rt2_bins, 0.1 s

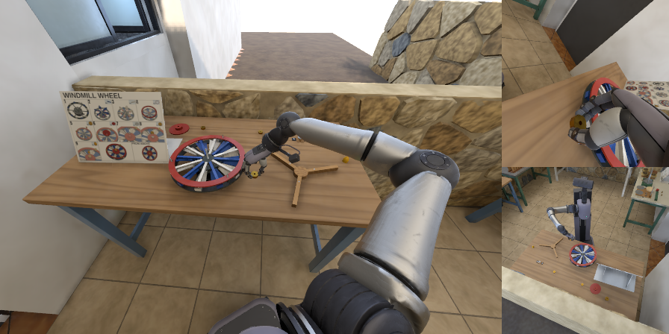R 464 -214 110, 0 0 -100, 28 96 0, 17, tips 13 23 104, 20 52 105, 5 53 105, -8 36 47. Base. Head -26 46. Camera 124 -37 539, 63 -30 -72, -43 -90 0

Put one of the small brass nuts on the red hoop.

0 132 133 133 128 128 139 246 128 128 128 128 128 128 128 128 128 128 128 128 128 128 128 128 128
